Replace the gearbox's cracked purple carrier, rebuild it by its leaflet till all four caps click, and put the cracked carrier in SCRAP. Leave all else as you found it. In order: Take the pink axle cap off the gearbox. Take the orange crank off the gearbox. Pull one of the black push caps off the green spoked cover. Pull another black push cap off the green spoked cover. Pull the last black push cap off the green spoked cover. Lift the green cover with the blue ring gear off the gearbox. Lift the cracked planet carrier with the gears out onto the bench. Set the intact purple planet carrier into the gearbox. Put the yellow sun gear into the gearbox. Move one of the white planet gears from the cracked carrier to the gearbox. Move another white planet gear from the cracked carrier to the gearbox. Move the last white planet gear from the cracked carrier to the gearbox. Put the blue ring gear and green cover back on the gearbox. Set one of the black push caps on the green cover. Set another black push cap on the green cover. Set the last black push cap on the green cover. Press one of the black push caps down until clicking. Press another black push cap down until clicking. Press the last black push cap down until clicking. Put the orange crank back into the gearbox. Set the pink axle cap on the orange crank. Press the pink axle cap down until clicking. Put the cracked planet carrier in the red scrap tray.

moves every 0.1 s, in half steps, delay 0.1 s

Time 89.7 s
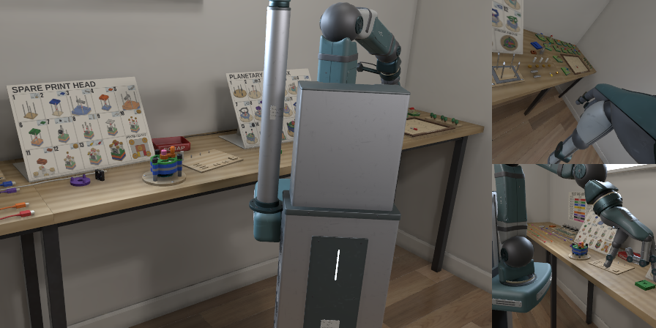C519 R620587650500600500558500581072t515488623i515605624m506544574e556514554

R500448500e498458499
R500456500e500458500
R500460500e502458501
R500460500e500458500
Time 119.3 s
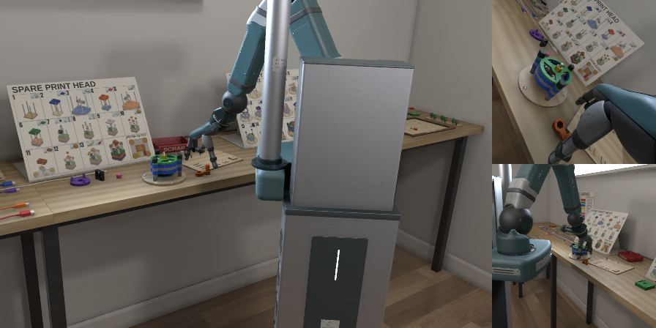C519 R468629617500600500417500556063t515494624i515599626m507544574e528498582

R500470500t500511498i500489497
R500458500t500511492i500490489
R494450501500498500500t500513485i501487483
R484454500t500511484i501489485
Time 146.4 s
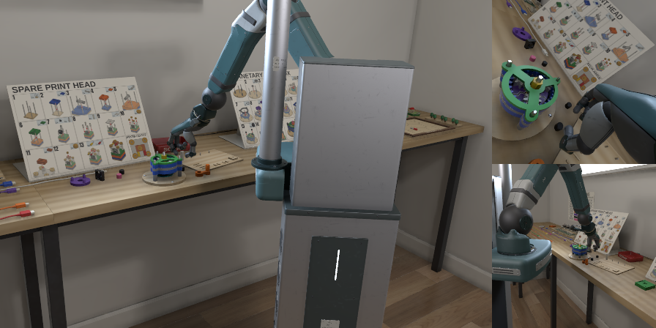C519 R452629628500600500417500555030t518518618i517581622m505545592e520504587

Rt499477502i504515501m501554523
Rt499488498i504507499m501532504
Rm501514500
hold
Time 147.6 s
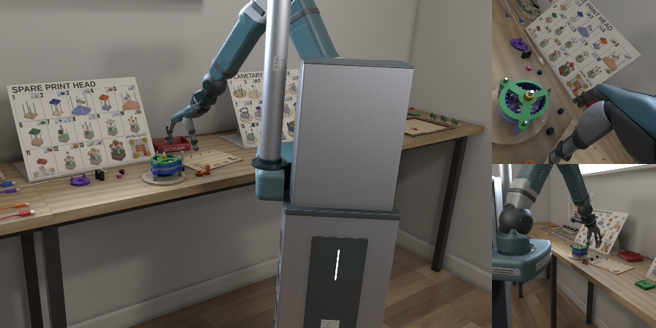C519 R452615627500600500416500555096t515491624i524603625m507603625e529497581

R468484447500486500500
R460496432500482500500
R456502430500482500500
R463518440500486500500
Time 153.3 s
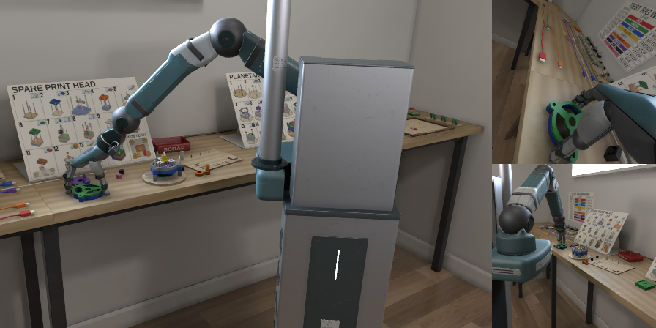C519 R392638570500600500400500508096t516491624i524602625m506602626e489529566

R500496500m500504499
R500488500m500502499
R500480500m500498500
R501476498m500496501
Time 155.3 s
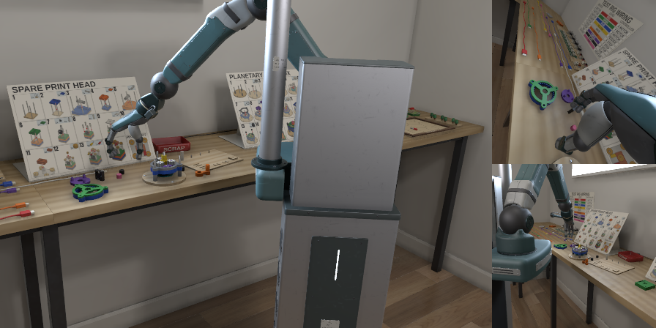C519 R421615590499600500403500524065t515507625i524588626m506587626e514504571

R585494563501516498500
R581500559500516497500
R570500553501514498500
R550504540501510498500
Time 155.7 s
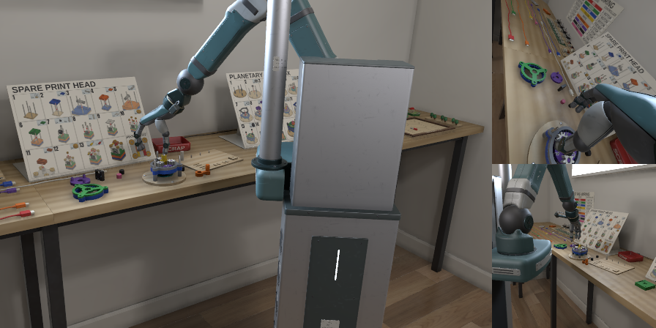C519 R437614601500600500406500535066t515507625i524588626m506587626e523498574

R531504525500506500500
R514504514500504500500
hold
hold
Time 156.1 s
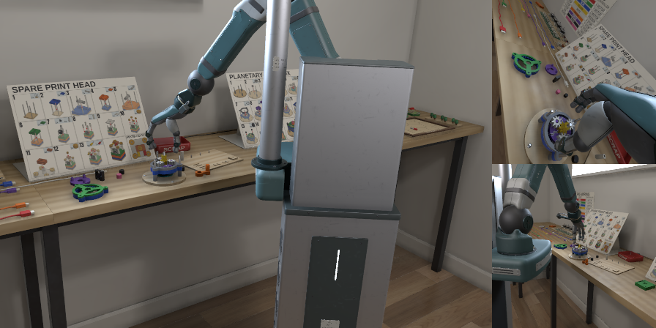C519 R441615605499600500407499538066t515507625i524588626m506587626e525498574

hold
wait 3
R500512497
R498526493500498500500
R498538493
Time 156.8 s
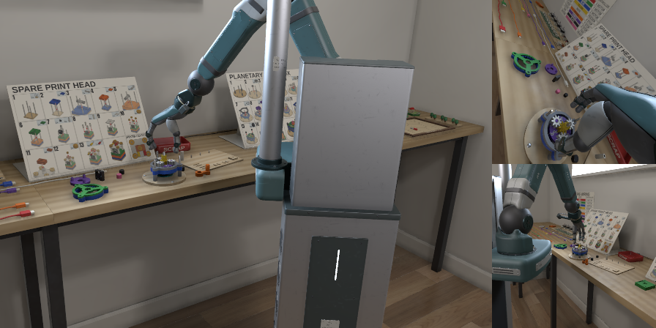C519 R441617604500600500407500538066t515507625i524588626m506587626e523499575

R499542494
R500538497
R501530498
R504516501
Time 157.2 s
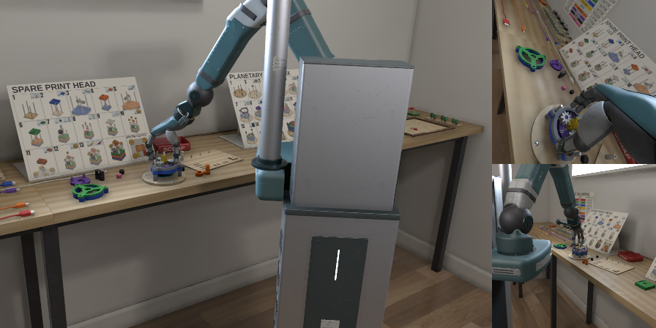C519 R441625603500600500407500537066t515507625i524588626m506587626e518502577

R509506505
R509500507500502500500
R510500510
R508500512498504499500
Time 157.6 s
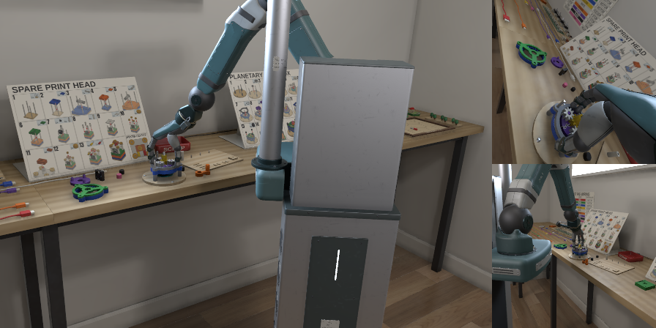C519 R442626604500600500407500538066t515507625i524588626m506587626e518502577

R508500512i500499500
R507502511500502500500
R505502509500502500500
R503500505
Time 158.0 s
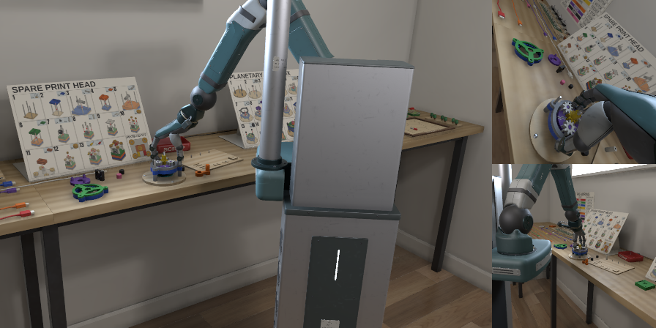C519 R444626607500600500408500540066t515507625i524587625m506588626e519502578

hold
hold
hold
R499500502t500502500i500498500m500498500
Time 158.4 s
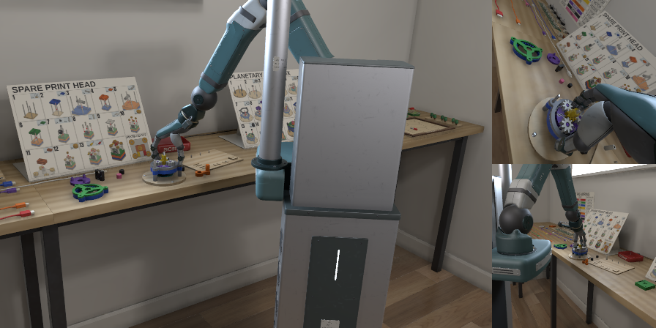C519 R444626607500600500408500540066t515507625i524587625m506588626e519502578

R497500500t500511500i500488500m500488500
R494500501m500488500
R494500498t500506500i500501500m500499500
R497502498t500499500i500501500m500500499
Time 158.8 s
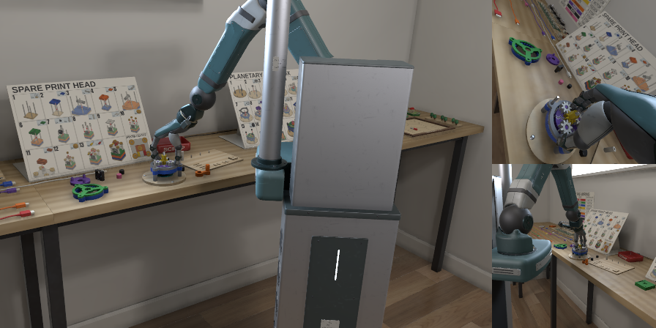C519 R443626607500600500408500540053t515514625i524581626m506583626e518502578

R497502498500498500500t501503500i500500499m500499499
R496500499t501506500i500496500m500496499
Rt501506499
Rt501510499i499494500m500493499
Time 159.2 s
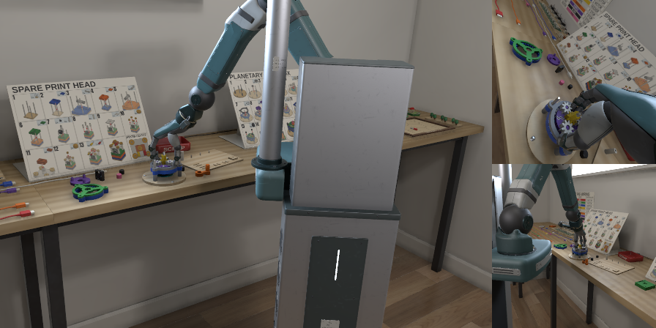C519 R442626607500600500408500540053t515514625i524581626m506583625e518502578

Ri499494499m500492499
Rt501510499i500494499
Rt501510498i500494499m500495499
Rt501511499
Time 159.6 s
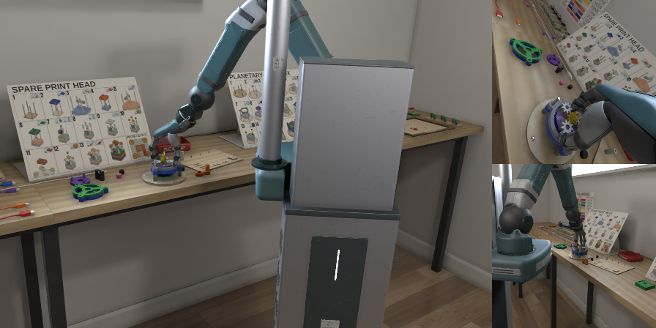C519 R442626607500600500408500540047t515516624i523578625m507579625e518502578

hold
hold
R500490500
R500480500
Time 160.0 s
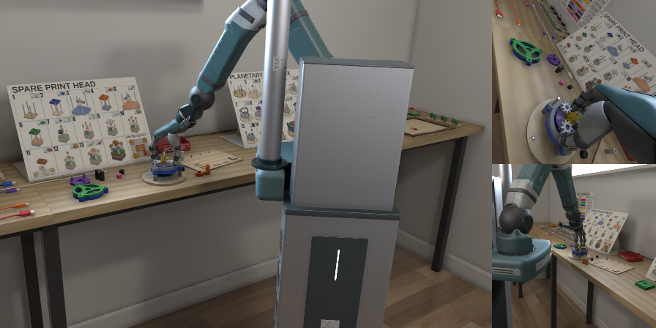C519 R442626607500600500408500540047t515517625i523578625m507578625e518502578

R500470500
R500466500
R500464500i501495500
R500464500t500510498
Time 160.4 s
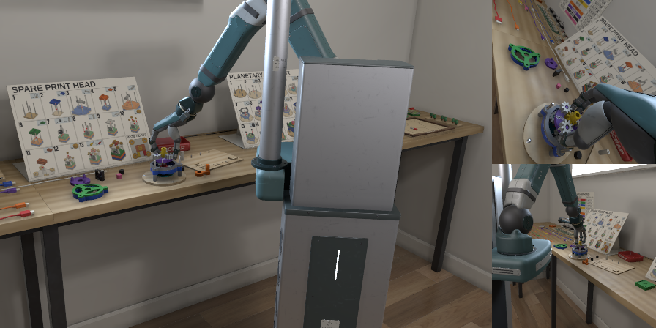C519 R442619607500600500408500540047t515517625i523578625m507578625e523499576

R498462499
R495462496
R481468482500494500500
R462478464500490500500
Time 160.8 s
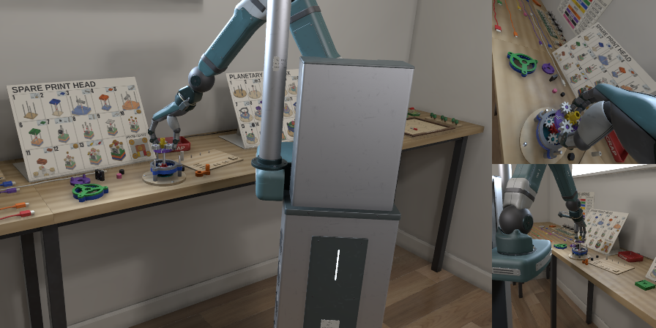C519 R440611605500600500408500538047t515517624i524578625m507579625e527497574

R443494450500486500500
R432508438500482500500
R429524435500482500500
R433540439500486500500
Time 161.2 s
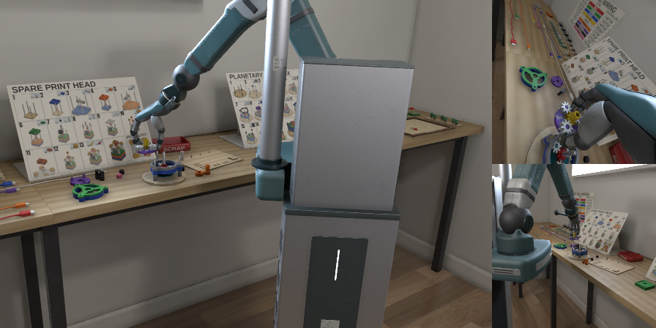C519 R427612594500600500404500527047t515517624i524578625m507579625e519501572

R449564452499488502500t501510499m499495500
R463582463499492502500
R476584476499494502500
R485574483m499495499
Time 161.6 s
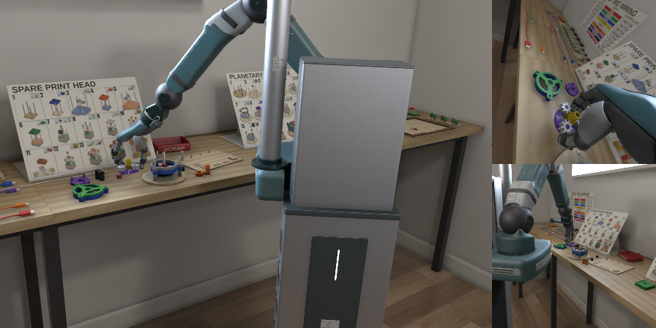C519 R418628586501600500402501521047t515517624i524578625m507579626e505510572

R493552492
R500534497
R501516498
hold
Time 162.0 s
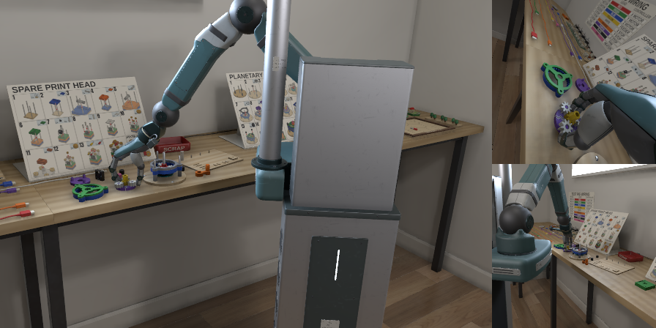C519 R417636585500600500402500520046t515517624i524578625m507578625e500515572

Rt501511498i500494499m499495499
hold
hold
hold
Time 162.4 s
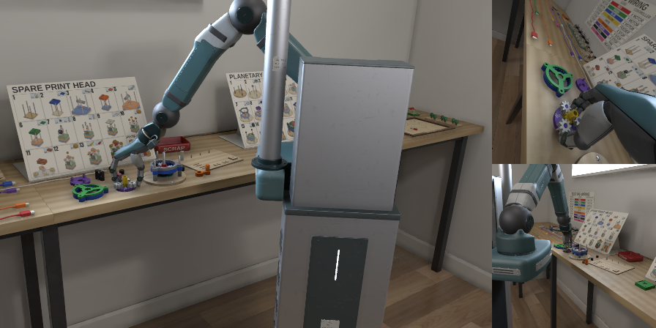C519 R418636585500600500402500520045t515518624i524578625m506577625e500515572

Rt501510499
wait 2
Rt500505500i500497500m500498500
Rt500501500i500501500m500501500
Rt500498500i500502500m500502500
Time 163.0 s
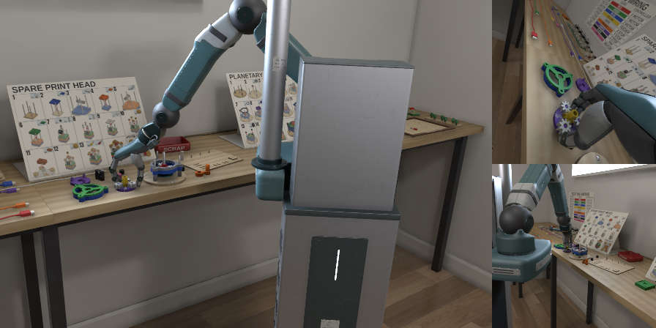C519 R418636585500600500402500520046t515517624i524578625m507577625e501515572

Rt500496500i500504500m500504500
Rt500493500i500507500m500507500
Rt500493500i500507500m500507500
Rt500496500i500503500m500506500
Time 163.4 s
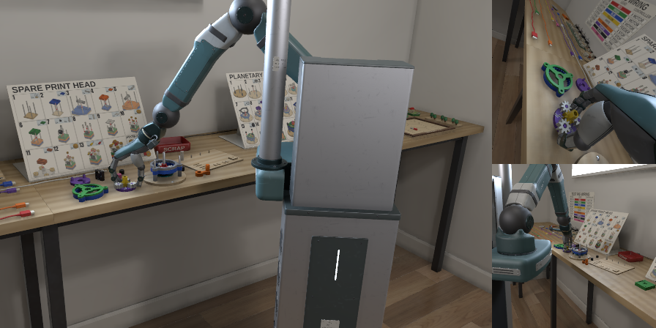C519 R418636585500600500402500520056t515512624i524583625m507583625e500515572

Rm500502500
Rm500499500
Ri500499500
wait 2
R500488500t500496500i500504500m500503500
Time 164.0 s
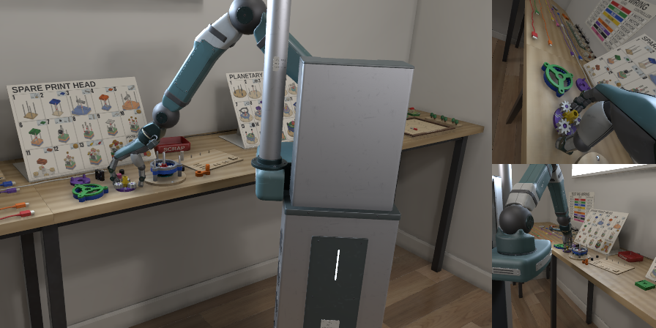C519 R418636585500600500402500520061t515509624i523585625m507585625e500515572

R500470500
R503444502i500503500
R508424506
R519416518500504500500
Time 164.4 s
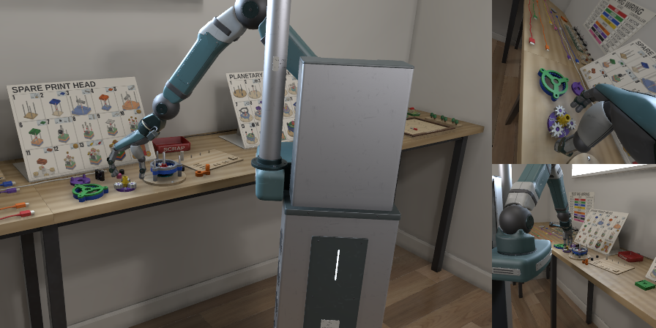C519 R418626586500600500402500520068t515506624i524588625m507588625e507509571

R532424531500508500500
R547450547500512500500
R558476559501514498500
R569492570500518497500
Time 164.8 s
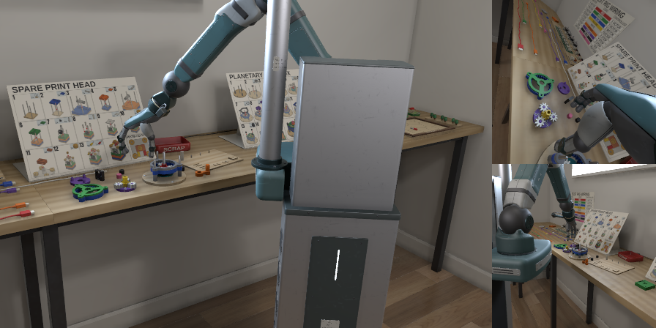C519 R427614594499600500404499528068t515506624i524588625m507588625e518501572

R575498575498520499500
R574500574500520500500
R564500567500518500500
R547502550501512498500
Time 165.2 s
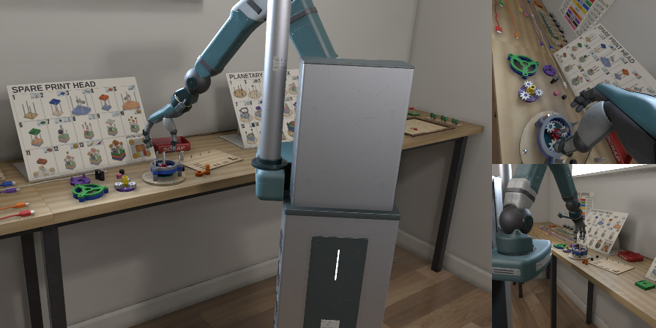C519 R442614609499600500409500541068t515505624i524588625m507588625e525498576

R531506532501508498500
R515506517
hold
hold
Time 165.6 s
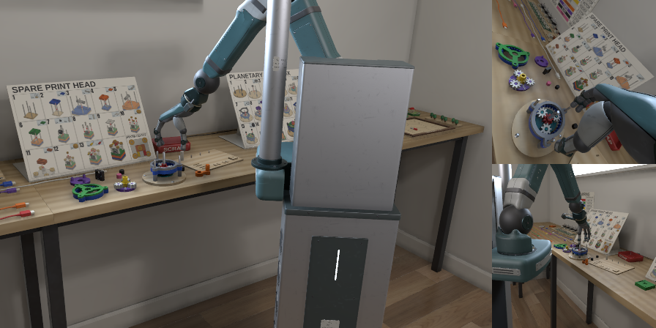C519 R446615613500600500410500545068t515505624i524588625m507588625e527497577

hold
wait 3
R490496497500498500500
R473494492500496500500
R447496483500492500500
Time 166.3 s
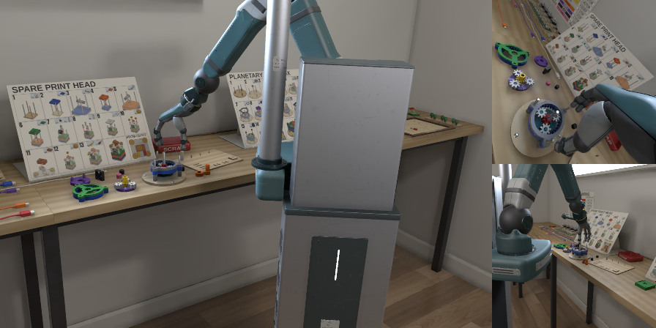C519 R444614613500600500410500544068t515505624i524588625m507588625e526498577

R425498476500488500500
R407500469500486500500
R399500466499486502500
R395504465499488502500
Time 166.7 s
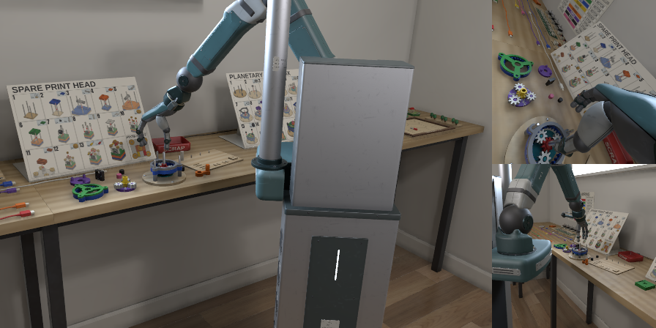C519 R428614608501600500407501536068t515505624i524588625m507588625e515504577

R398512465499488502500
R398524465500488503500
R399534466500488503500
R404540467500490503500
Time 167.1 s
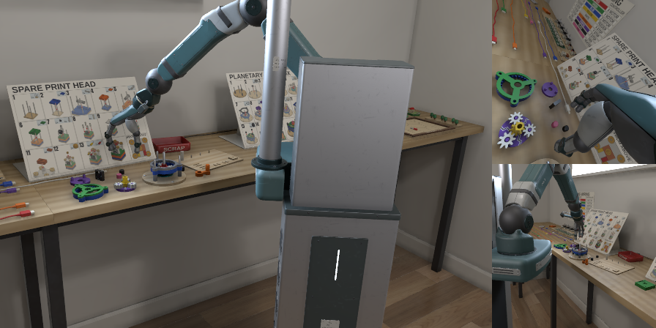C519 R406618601501600500404501528068t515505624i524588625m507588625e501515577

R405540468499492502500
R410538469499492502500
R420534472502492501500
R442526480
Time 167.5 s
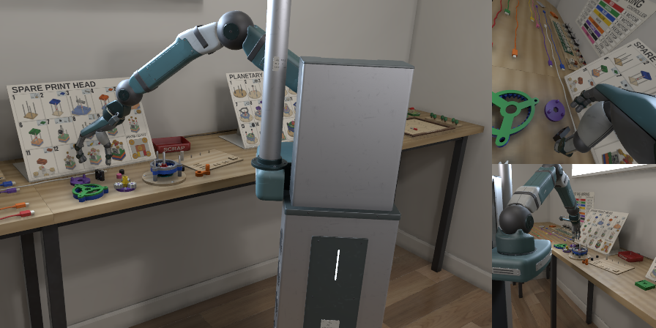C519 R386626594501600500402501521068t515505624i524588625m507588625e489531575

R464516487500498503500
R484506495
hold
hold
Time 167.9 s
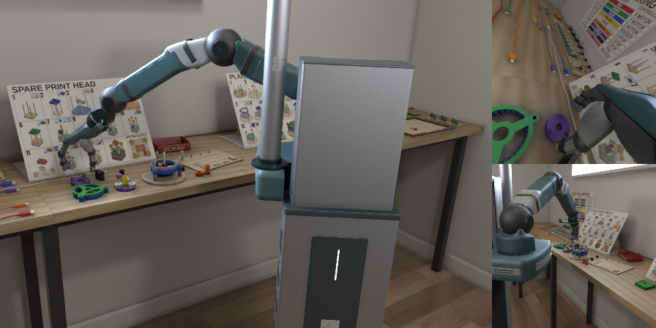C519 R380629592500600500402500520068t515505624i524588625m507588625e486536575

hold
hold
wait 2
R493504502
R485510506
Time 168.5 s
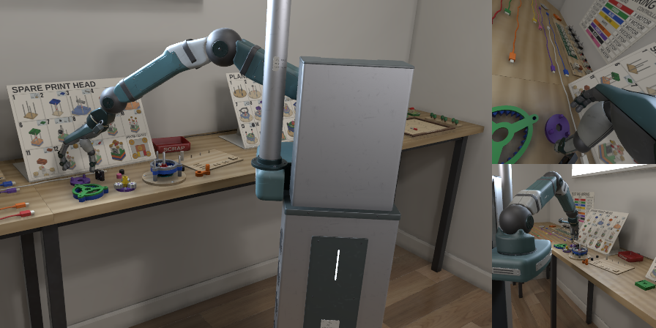C519 R379629592500600500402500520068t515505624i524588625m507588625e485537575

R482520506
R485528506
R492528504
R497524500
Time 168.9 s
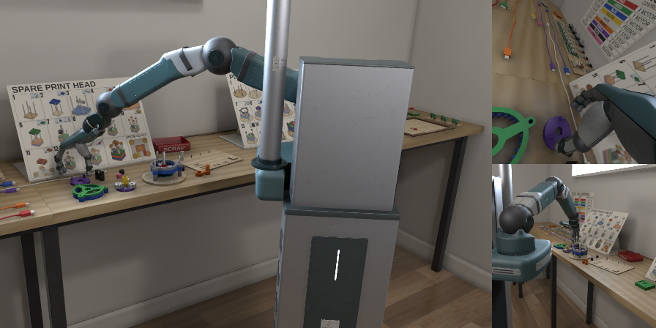C519 R376634593500600500402500520068t515505624i524588625m507588625e483543576

R498512496
R496502489500498500500
R493500487
R491500485500498500500
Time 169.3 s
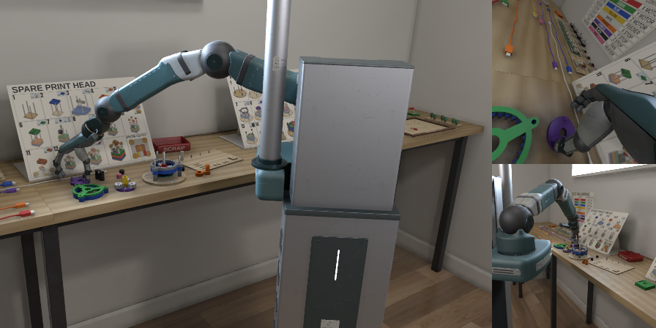C519 R375636592500600500402500519068t515505624i524588625m507588625e482545575

R490500484500498500500
R488500486500498500500
R489500488500498500500
R491496493
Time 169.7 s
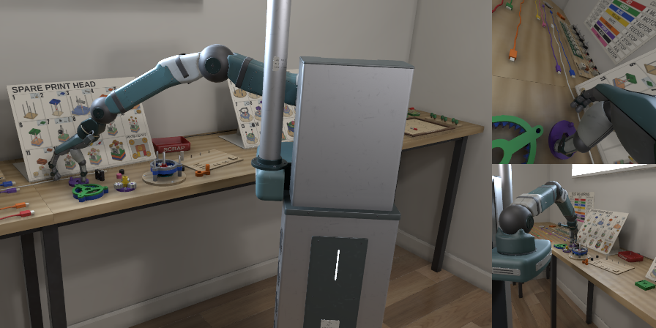C519 R373636589500600500402500517068t515505624i524588625m507588625e481547574

R497488498
R504478501
R515472507
R524470512500502500500
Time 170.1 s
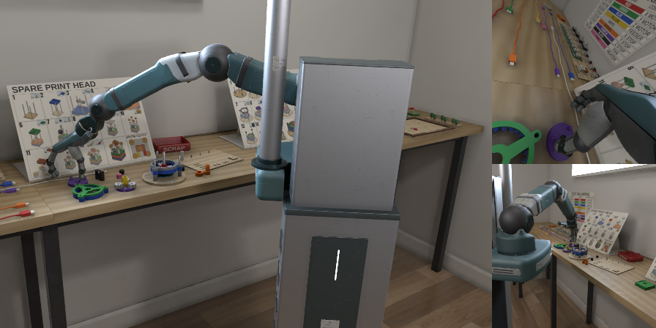C519 R373632589500600500401500517068t515505624i524588625m507588625e482544574

R528478512
R525486510500502500500
R516494505
hold
